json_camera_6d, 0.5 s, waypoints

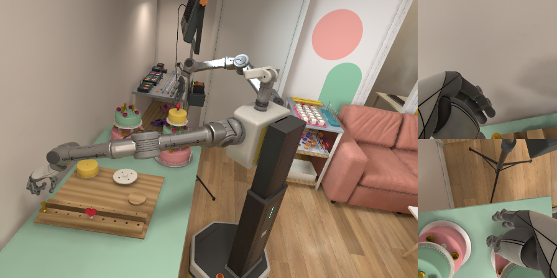R -261 -306 1814, -74 56 -36, 18 68 71, 45, tips 26 88 116, 35 145 115, 6 155 121, -23 146 116. L -704 221 1175, -18 85 49, 93 -2 37, 31, tips 15 -27 134, 25 -75 135, 7 -74 135, -11 -43 71. Base. Camera 1027, 15 -85 -50
{"right": {"position": [-0.261, -0.306, 1.814], "rotation": [-0.644, -0.466, 0.606, 0.176, 0.681, 0.711], "gripper": 0.045, "thumb": [0.026, 0.088, 0.116], "index": [0.035, 0.145, 0.115], "middle": [0.006, 0.155, 0.121], "ring": [-0.023, 0.146, 0.116]}, "left": {"position": [-0.704, 0.221, 1.175], "rotation": [-0.326, -0.523, 0.788, 0.928, -0.016, 0.373], "gripper": 0.031, "thumb": [0.015, -0.027, 0.134], "index": [0.025, -0.075, 0.135], "middle": [0.007, -0.074, 0.135], "ring": [-0.011, -0.043, 0.071]}, "base": [0.000, 0.000, 0.000]}

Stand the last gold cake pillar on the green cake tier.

{"right": {"position": [-0.261, -0.306, 1.814], "rotation": [-0.645, -0.466, 0.606, 0.176, 0.681, 0.711], "gripper": 0.045, "thumb": [0.026, 0.089, 0.116], "index": [0.035, 0.144, 0.115], "middle": [0.006, 0.155, 0.121], "ring": [-0.023, 0.146, 0.116]}, "left": {"position": [-0.710, 0.241, 1.166], "rotation": [-0.348, -0.518, 0.781, 0.919, -0.023, 0.394], "gripper": 0.031, "thumb": [0.015, -0.027, 0.134], "index": [0.025, -0.075, 0.135], "middle": [0.006, -0.074, 0.135], "ring": [-0.011, -0.043, 0.071]}, "base": [0.000, 0.000, 0.000]}
